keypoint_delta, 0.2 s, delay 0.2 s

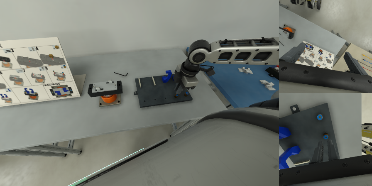R 198 383 292, 0 100 0, 11 0 -99, 13. L -472 -37 36, 0 100 0, -92 0 -39, 110. Base. Head -23 54. Camera 458, 0 81 58, 100 0 0

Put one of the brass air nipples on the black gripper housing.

R507509500500500500503500501 L499500500 E501499
